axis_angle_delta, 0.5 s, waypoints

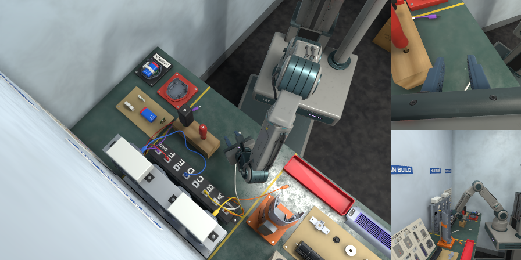R 390 -140 122, -59 -54 -60, -74 66 13, 32. Camera 804 -52 1351, -30 -17 -94, -37 93 -5

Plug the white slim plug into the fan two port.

position: -2.7 2.7 -6.9; rotation: -0.39 0.03 -0.92 25.6
